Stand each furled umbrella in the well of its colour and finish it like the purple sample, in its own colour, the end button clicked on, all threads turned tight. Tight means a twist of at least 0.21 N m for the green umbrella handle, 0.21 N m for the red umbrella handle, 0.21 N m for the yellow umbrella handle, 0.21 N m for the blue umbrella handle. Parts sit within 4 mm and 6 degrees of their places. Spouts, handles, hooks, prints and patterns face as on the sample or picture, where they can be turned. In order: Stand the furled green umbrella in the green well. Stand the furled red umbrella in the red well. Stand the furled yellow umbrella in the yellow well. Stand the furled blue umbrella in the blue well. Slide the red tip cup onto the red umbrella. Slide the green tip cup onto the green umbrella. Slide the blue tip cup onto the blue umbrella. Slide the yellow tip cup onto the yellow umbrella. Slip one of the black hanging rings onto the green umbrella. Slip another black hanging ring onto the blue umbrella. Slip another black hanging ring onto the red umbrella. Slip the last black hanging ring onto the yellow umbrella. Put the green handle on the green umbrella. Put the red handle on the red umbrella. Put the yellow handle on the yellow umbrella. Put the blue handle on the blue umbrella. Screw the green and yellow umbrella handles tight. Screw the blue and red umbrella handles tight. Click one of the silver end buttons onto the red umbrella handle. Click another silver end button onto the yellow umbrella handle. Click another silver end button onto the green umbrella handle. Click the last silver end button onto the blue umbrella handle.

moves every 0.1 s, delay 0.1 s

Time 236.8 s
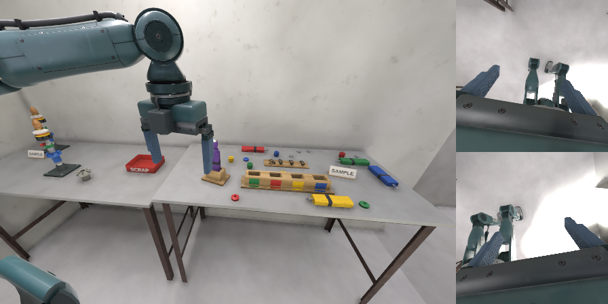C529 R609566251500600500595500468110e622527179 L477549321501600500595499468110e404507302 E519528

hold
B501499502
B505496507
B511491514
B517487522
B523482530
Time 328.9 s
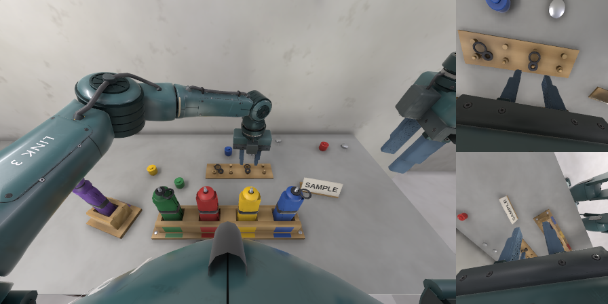C545 R572557298500600500466499406038e629532260 L519610344501600500600499494038e453536311 E500545

L501509500500497500500
hold
L500501500
hold
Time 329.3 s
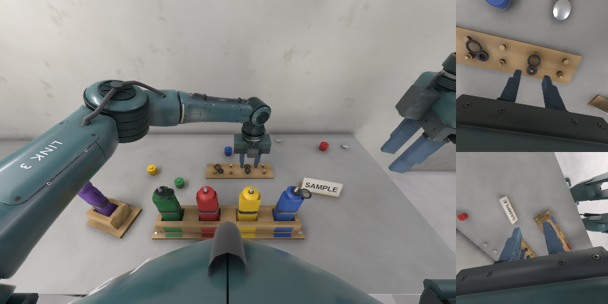C545 R572557298500600500466500406038e629532260 L519614344501600499600499499038e454539311 E500545

hold
L500505500
L500510501501499500500
L500515501
L499516500
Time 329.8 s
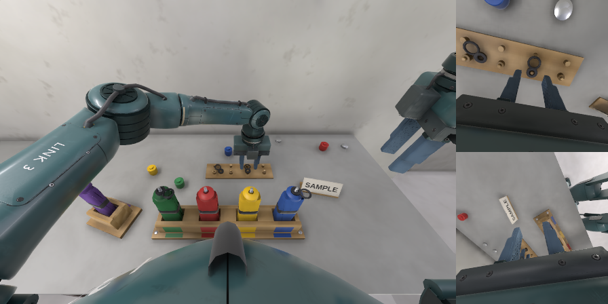C545 R572557298500600500466500406038e629532260 L519616344501600500600499499038e454540311 E500545

L500514500
L500509500500500500462
L500504500
hold
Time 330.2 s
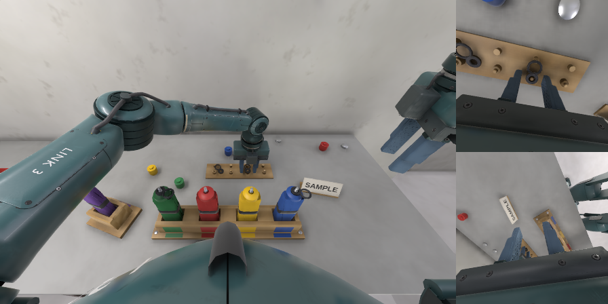C545 R572557298500600500466500406038e629532260 L519621344501600500600499500032e455543311 E500545

hold
hold
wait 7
L500499500
L500493500500501500500
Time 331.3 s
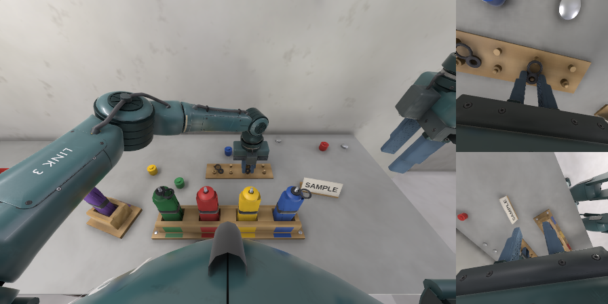C545 R572557298500600500466500406038e629532260 L519621344501600500600499500020e455543311 E500545

L500485499500503500500e498488501
L497471496500512500500e491478501
L494459491500523500500e483473501
L489451483500533500500e474469500
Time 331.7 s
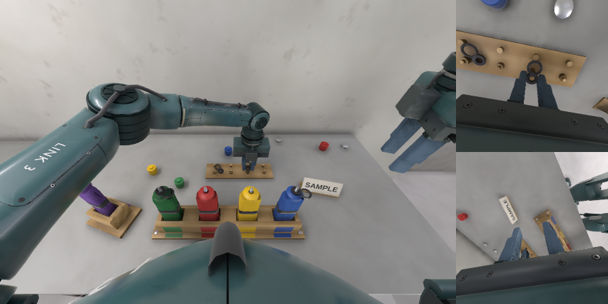C545 R572557298500600500466499406038e629532260 L519615343501600500600499493020e453539311 E500545

R500501500500500500495 L483452474500540500500e469470499
R498500501 L479455469500544500500e466472497
R494502503 L477459465499547500500e465476495
R484506509500501500500 L476464463499548501500e466480493
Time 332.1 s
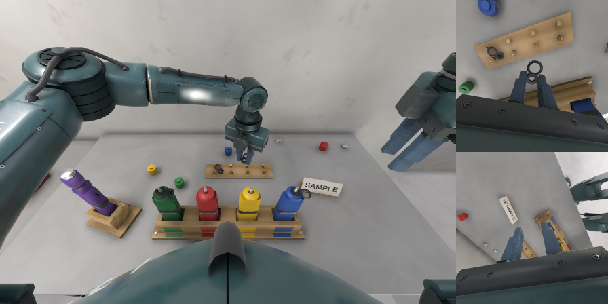C545 R571557298500600500466499406033e629532260 L512596334502600501582499442020e441526310 E500545

R473510516500503500500 L475466462499548501500e467483492
R460515524500505500500 L473469460500547500500e467486490
R450520530500507500500e471494548 L472471458499546500500e466488489
R446523532501508500500 L470475455499543501500e467491488
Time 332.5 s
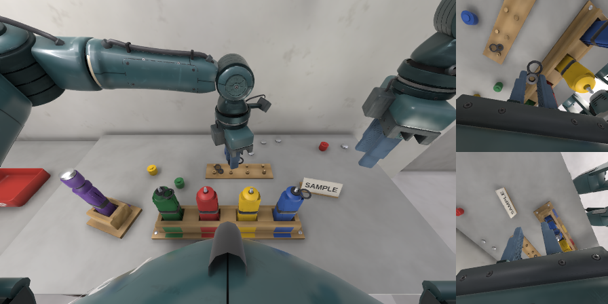C545 R561561304500600499463499407033e624530271 L502581318502600501527500404020e426518307 E500545

R445524532501509500500 L471479456499539501500e469493488
R445526531500510501500 L477488464499529500500
R445527532500511501500 L484497476499518500500
R448529532501510501500 L492504489499508500500
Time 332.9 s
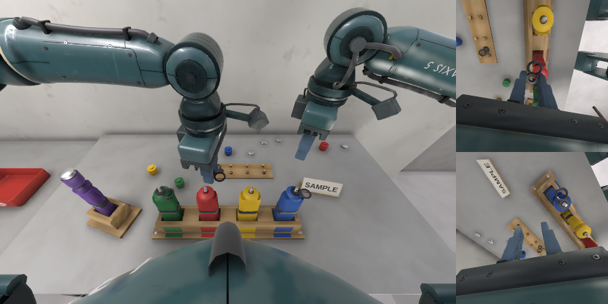C545 R538571317500600499451499413033e608530291 L491573301502600500473501404020e414515302 E500545

R448531531501510501500 L498505496500503500500
R448534530501511500500 L500503499
R450536530500511500500
R453539529500510501500
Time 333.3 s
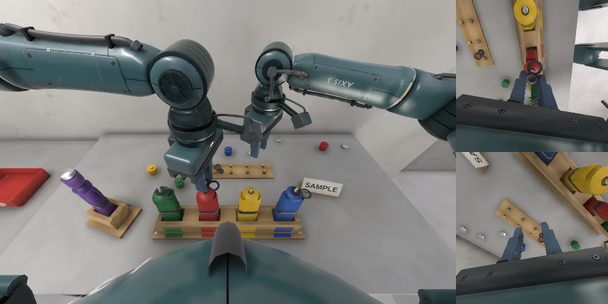C545 R517584330499600499439499421033e588534305 L488574298502600500466500406020e412517302 E500545

R456543526501509501500
R462547522501508501500
R469550519501507501500
R482541513501505500500
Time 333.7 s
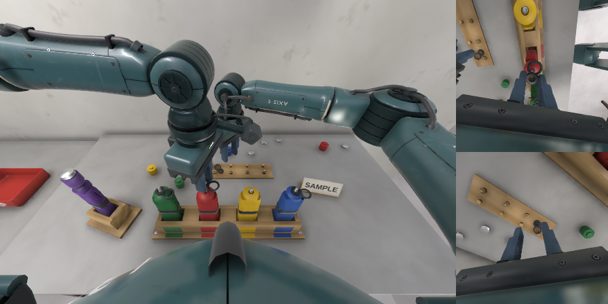C545 R498601340499600499429498430033e568543310 L488574298502600500466500406020e412517302 E500545

R491529506501503500500
R498516502
R500509501
R500504501
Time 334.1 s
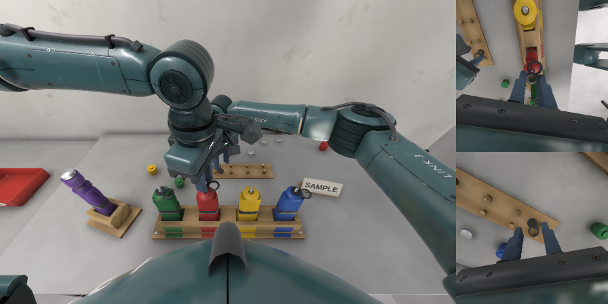C545 R493614343499600499426499433033e561550311 L488574298502600500466500406020e412517302 E500545

hold
R500500500
hold
L500501500
L500503500
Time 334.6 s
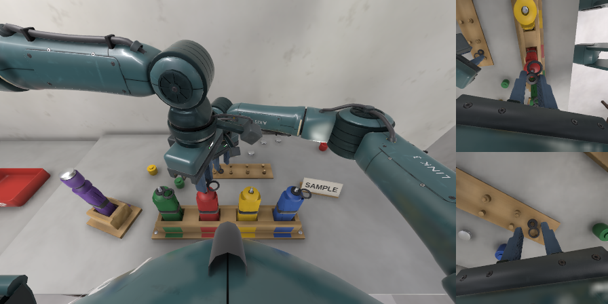C545 R493615343498600500426499433033e561550311 L488574298502600500466500406020e412517302 E500545

L500505499
L501505499
L501506500
L500506500
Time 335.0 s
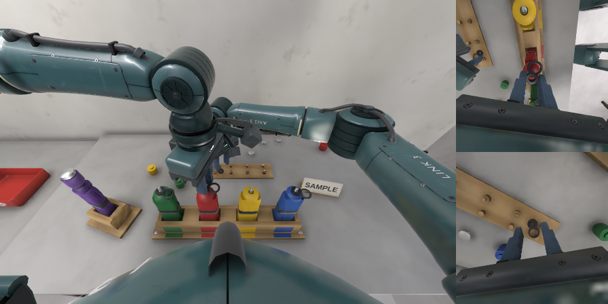C545 R493615343498600500426499433033e561550311 L489576298502600500466500406020e412517302 E500545

L499506500
L499505500
L500505500
L501506500
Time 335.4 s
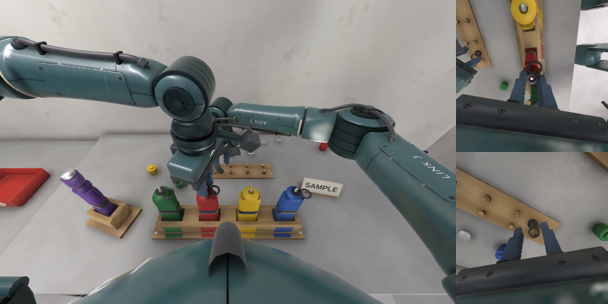C545 R493615343498600500426499433033e561550311 L488578298502600500466500406020e412519303 E500545

L500506500
L500506500
L500505500
L500505500
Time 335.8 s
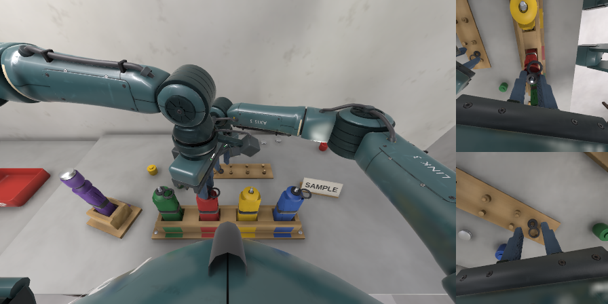C545 R493615343499600500426499433033e561550311 L489581298502600500466500406020e412520303 E500545

L500504500
hold
L500500500
hold
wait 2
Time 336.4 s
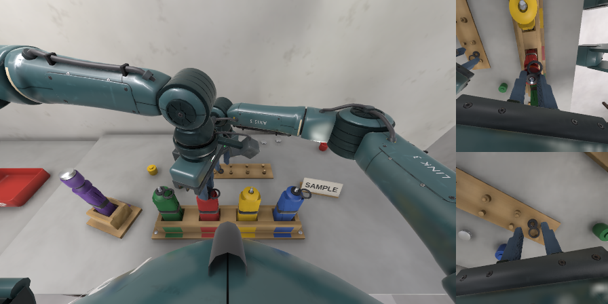C545 R493615343498600500426499433033e561550311 L489581298502600500466500406020e413521303 E500545

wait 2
R500505501500494499500 L500500500500501500518
R499512501499488498500
R499518501499486497500
R499520501499489498500 L500499500
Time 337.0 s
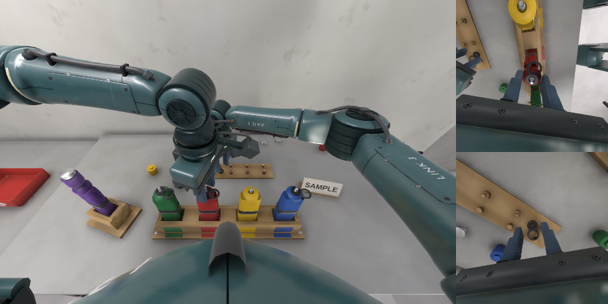C545 R493618344500600499433499425033e560551310 L489581298502600500465500406037e412521303 E500545

R500517500500494499500 L500494500
R501512500500498500467 L499487500
R500506500 L495477500
L488469500
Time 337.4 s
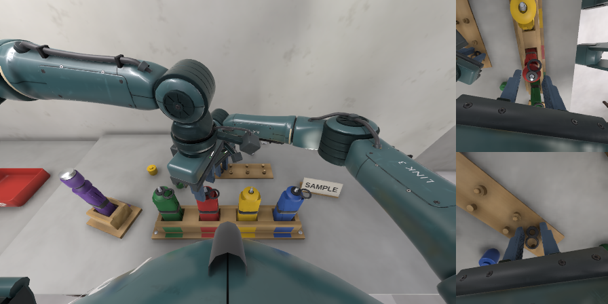C545 R493625344502600499439500420024e557554310 L488578298502600500465500406038e412519303 E500545

L473465499
L459467498500499501500
L450473498e456496468
L446478498e454502463
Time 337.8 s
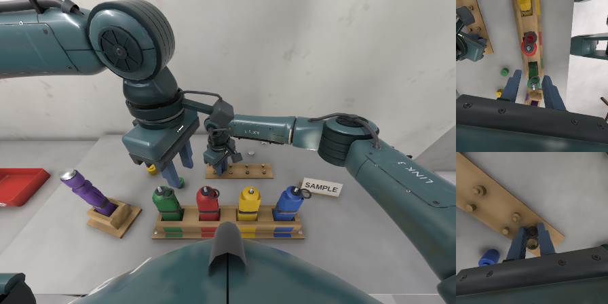C545 R493625344502600499439500421021e557554310 L476564297502600500466501406038e402515296 E500545

L445483497e455509461
R500500500 L447486498e461512461
R500496500 L455490498e469511465
R500491500500501500500 L464493498
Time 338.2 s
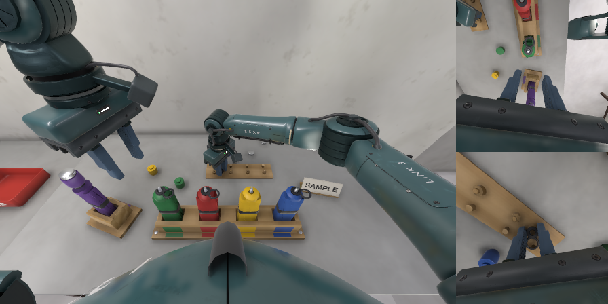C545 R493625344502600499439500421021e557554310 L454557297502600500466501406038e383518280 E500545

R500482499501508501500 L478496499
R501475498501515502500 L490499500
R502469495500522503500 L497500500
R503468491500527503500 L499500500500500501500
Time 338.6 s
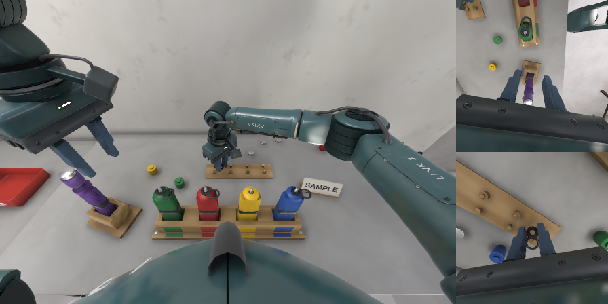C545 R493617343500600500429499430021e560551310 L446555296501600500466501406038e377521272 E500545

R504469488500530504500
R505472486499531504500
R506475485498531504500
R506477484498531504500
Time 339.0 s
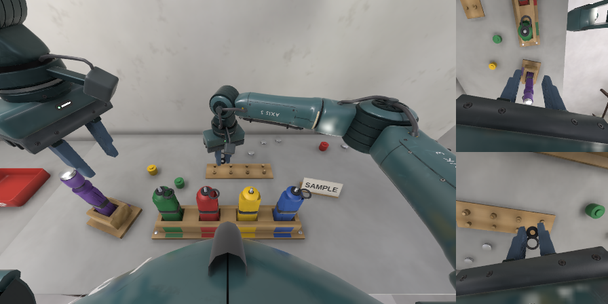C545 R495604338494600500406494466021e567546310 L445555296501600500466501406038e377521272 E500545

R506478484498531505500
R506479483497531505500
R507480482496532505500
R507482482496532504500
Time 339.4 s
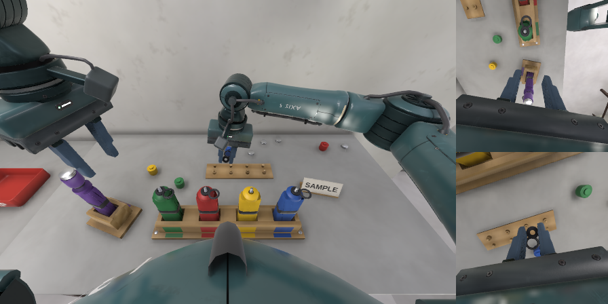C545 R497595331487599501401487510021e576544309 L445555296501600500466501406038e377521272 E500545

R507482482495532504500
R507483481495531505500
R507483481494531505500
R508484480494532505500
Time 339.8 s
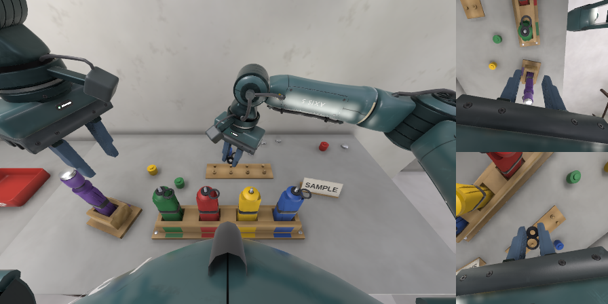C545 R501587322480598501420483558021e585541306 L445555296501600500466501406038e377521272 E500545

R508484479493532505500
R509484478493531505500
R509484478493530505500
R509486478493528505500
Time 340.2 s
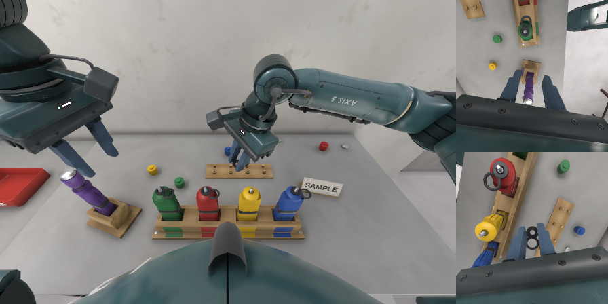C545 R504580315474597502450485585021e591540303 L445555296501600500466501406038e377521272 E500545

R507489482494522504500
R505494488495514502500
R504496491496510501500
R504496491497509501500
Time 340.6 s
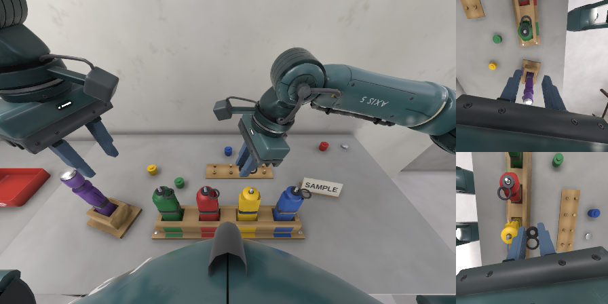C545 R507576308470596502476491597021e596539300 L445555296501600500466501406038e377521272 E500545

R503495491498508502500e509481493
R502496491497508502500e510450487
R502496489497507501500e508425479 L500500500
R504496491497508501500e502419472
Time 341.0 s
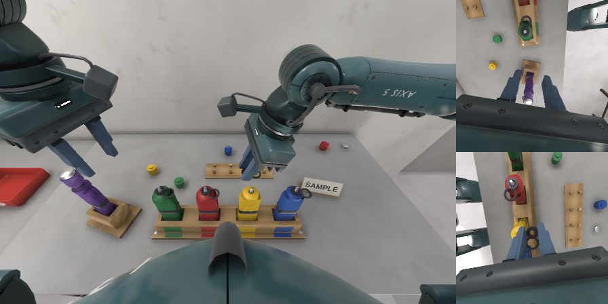C545 R508575304469595502488494599021e600529297 L445555296501600500466501406038e377521272 E500545

R505496492498508502500e498435471
R505496493498509502500e497452474
R504497492498508501500e495464478
R504497492498507501500e494468479
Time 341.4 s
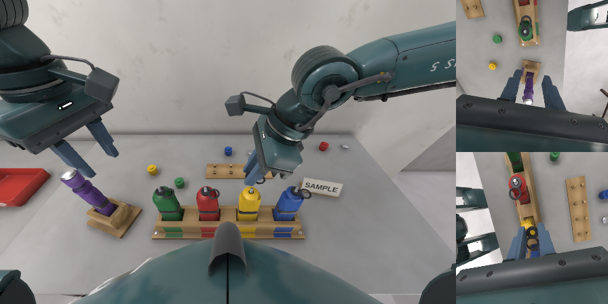C545 R510574300467594502500498600021e599502287 L445556297501600500466501406038e377521272 E500545

R503500492498506501500e493473482
R503503494498506501500e492478485
R502505497498504501500e494487491
R501504499
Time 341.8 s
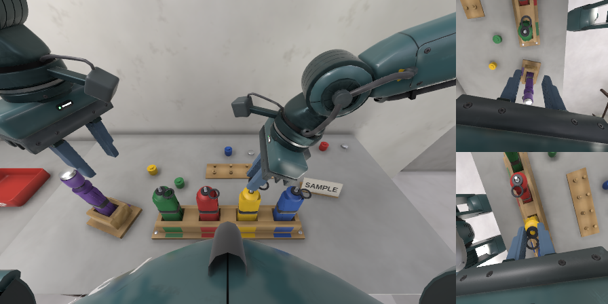C545 R511574298466594503509501600021e596491279 L445555297501600500466501406038e377521272 E500545

hold
R500501500
hold
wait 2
R500502499
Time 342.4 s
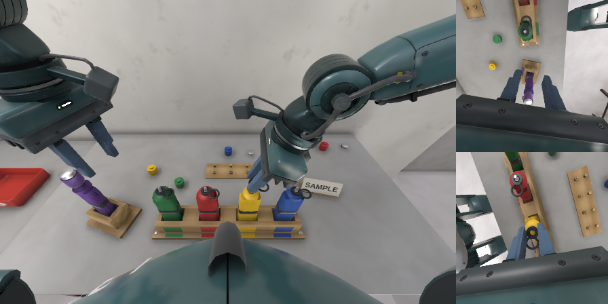C545 R511575297466594502510501600021e596490278 L445555297501600500466501406038e377521272 E500545

R500504499
R500505499
R500506499e495496501
R500506500e494496500
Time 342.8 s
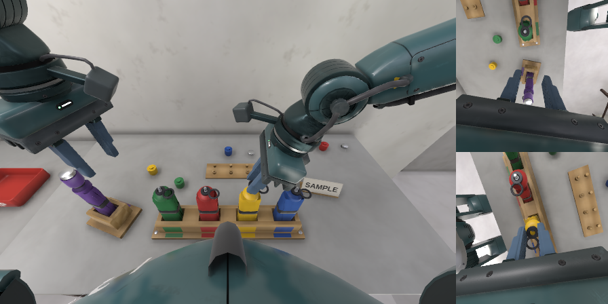C545 R511576297466594502510501600021e595490279 L445555297501600500466501406038e377521272 E500545

R500505500
R500505500
R500505500
R500505500e495497501
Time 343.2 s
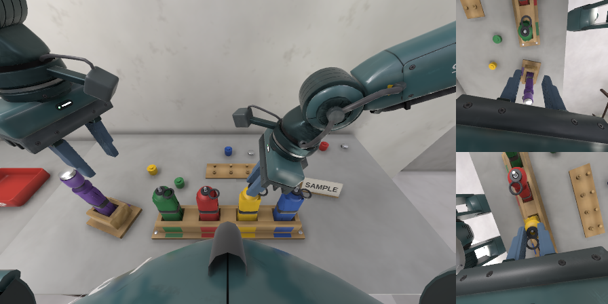C545 R511579297466594502510501600021e593489279 L445555297501600500466501406038e377521272 E500545

R500505500e494496500
R500505500
R500505500
R500505500
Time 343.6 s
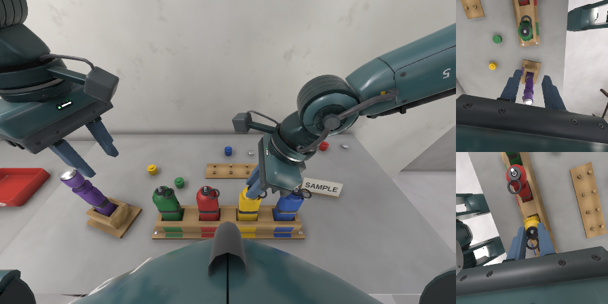C545 R511581297466594502510501600021e592488279 L445555297501600500466501406038e377521272 E500545

R500504500
hold
R500499500
hold
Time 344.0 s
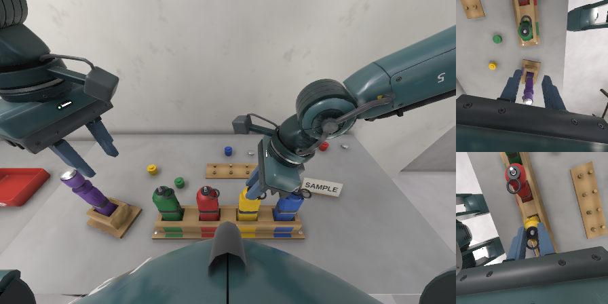C545 R511582297466594502510501600021e591488280 L445555297501600500466501406038e377521272 E500545

hold
hold
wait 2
R500500500500500500517 L501501502500499500516
L502504505500498500500
